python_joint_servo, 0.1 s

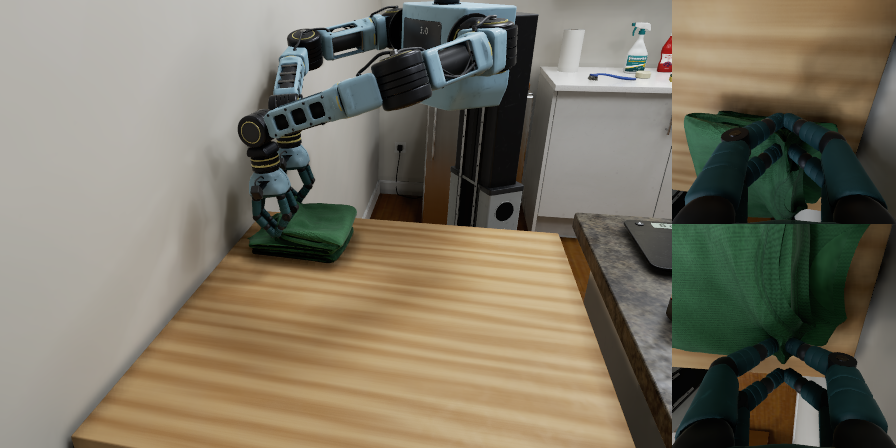R joints 83 7 -106 75 -89 71 -82, 457 31 934, -6 4 -100, 87 -48 -7, 3, tips 19 -11 129, 19 8 129, -19 5 128, -19 -5 128. L joints 84 28 -107 69 -87 76 12, 539 189 936, -9 6 -99, 87 -48 -10, 0, tips 19 5 131, 19 -5 132, -19 -8 129, -19 11 129. Torso joints 805. Base. Camera 730 1208 1425, -28 -86 -43, -95 31 -2
right.servo_j([1.445, 0.115, -1.849, 1.315, -1.552, 1.239, -1.436])
right.gripper.move(0.003)
right.move_thumb(0.019, -0.011, 0.129)
right.move_index(0.019, 0.008, 0.129)
right.move_middle(-0.019, 0.005, 0.128)
right.move_ring(-0.019, -0.005, 0.128)
left.servo_j([1.474, 0.497, -1.868, 1.211, -1.516, 1.322, 0.209])
left.gripper.move(0.000)
left.move_thumb(0.019, 0.005, 0.131)
left.move_index(0.019, -0.005, 0.132)
left.move_middle(-0.019, -0.008, 0.129)
left.move_ring(-0.019, 0.011, 0.129)
torso.move(0.805)
base.move(0.000, 0.000, 0.000)

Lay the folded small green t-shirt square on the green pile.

right.servo_j([1.438, 0.110, -1.854, 1.289, -1.553, 1.239, -1.448])
right.gripper.move(0.000)
right.move_thumb(0.019, 0.004, 0.123)
right.move_index(0.019, -0.014, 0.116)
right.move_middle(-0.019, -0.014, 0.116)
right.move_ring(-0.019, 0.014, 0.117)
left.servo_j([1.460, 0.473, -1.865, 1.172, -1.516, 1.311, 0.196])
left.move_thumb(0.019, -0.016, 0.120)
left.move_index(0.019, 0.026, 0.112)
left.move_middle(-0.019, 0.014, 0.116)
left.move_ring(-0.019, -0.012, 0.117)
